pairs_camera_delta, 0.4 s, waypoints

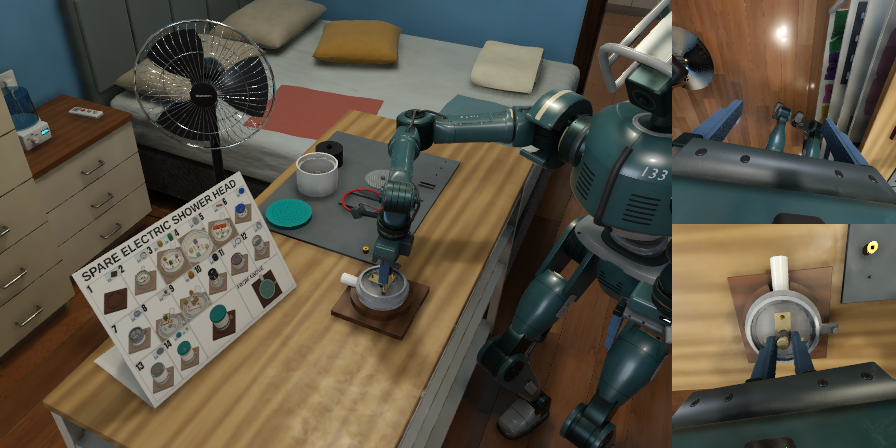R 108 108 1345, -7 77 63, 33 -58 74, 21. L 493 212 973, 0 79 61, -76 -39 51, 110. Base. Camera 1802, 0 -79 -61

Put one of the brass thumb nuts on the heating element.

R: position x=-2 y=-41 z=-20 rotation rx=+0.2 ry=-4.6 rz=-3.9 grip=+6 | L: position x=+0 y=+0 z=+0
